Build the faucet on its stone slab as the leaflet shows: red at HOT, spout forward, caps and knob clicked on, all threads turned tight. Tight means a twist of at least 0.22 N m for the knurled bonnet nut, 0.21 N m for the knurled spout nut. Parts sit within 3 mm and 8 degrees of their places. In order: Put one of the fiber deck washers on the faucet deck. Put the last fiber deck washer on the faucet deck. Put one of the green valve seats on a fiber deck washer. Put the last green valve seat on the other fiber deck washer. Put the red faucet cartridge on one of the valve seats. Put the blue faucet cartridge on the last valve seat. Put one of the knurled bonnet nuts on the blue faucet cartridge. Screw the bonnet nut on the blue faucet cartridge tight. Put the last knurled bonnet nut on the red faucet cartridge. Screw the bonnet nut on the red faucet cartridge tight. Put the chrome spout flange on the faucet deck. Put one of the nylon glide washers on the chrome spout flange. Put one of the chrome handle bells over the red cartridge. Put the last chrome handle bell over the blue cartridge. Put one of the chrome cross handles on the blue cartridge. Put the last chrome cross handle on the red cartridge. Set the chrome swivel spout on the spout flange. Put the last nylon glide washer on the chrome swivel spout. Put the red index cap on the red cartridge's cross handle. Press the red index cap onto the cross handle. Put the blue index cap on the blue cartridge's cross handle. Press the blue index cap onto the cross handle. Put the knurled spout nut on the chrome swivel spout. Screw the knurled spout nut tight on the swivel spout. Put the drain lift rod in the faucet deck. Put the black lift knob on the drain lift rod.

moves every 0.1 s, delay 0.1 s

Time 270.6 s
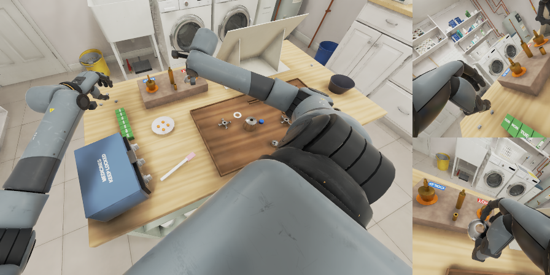C556 R483614404485599493482504598026t516518609i527576610m506545563r486542556e568581332 L405608379505588547491547412031t517477624i526429625m506429624r485429621e409586247 E460557

R478490516499482502500
R478490516500483502500
R479490517500483502500
R479490517499483502500
R478491516499483502500
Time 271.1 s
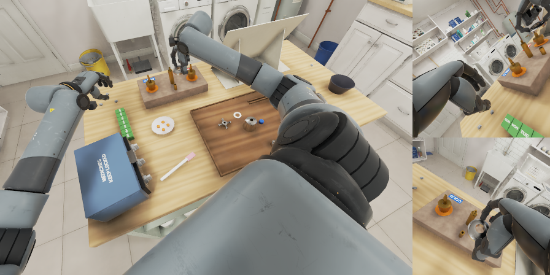C556 R471609413486598486450505587026t516518609i527576610m506545563r486542556e555576339 L405608379505588547491547412031t517477624i526429625m506429624r485429621e409586247 E460557

R478491516499483503500
R479493515500483503500
R485504511500488502500
R492516506500493501500
R497521503
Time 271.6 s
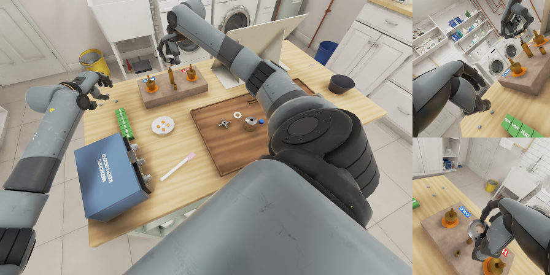C556 R462607420487597480429505570026t516518609i527576610m506545563r486542556e541571343 L405608379505588547491547412031t517477624i526429625m506429624r485429621e410586247 E460557

R499519501
R501512500
hold
hold
hold
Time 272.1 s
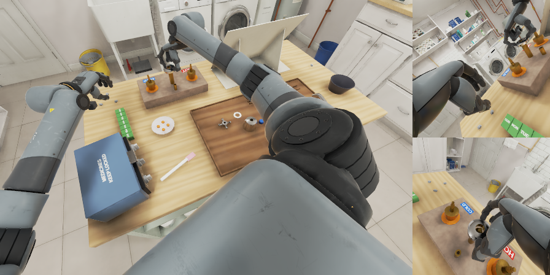C556 R461615421487597480427504568026t516518609i527576610m506545563r486542556e539573343 L405608379505588547491547412031t517477624i526429625m506429624r485429621e409586247 E460557

R501500500497500503500t506520493
R501500501494500505500
R501500501493500504500
R501500501495500503500
R500502500
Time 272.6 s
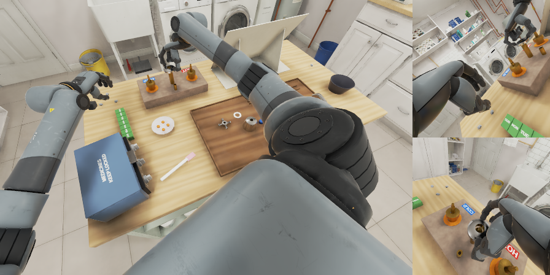C556 R461615421481594472427505568027t517518609i527576610m506545563r486542556e536572343 L405608379505588547491547412031t517477624i526429625m506429624r485429621e409586247 E460557

R500504499499500500500
R501505499
R500503500
R500503500
hold
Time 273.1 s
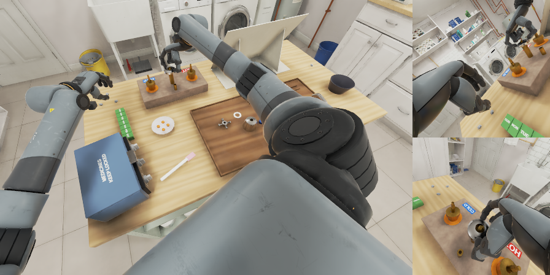C556 R461617421481594471427506568027t517518609i527576610m506545563r486542556e535573343 L405608379505588547491547412031t517477624i526429625m506429624r485429621e409586247 E460557

hold
hold
R500507500
R500515500
R500519500
R500519500
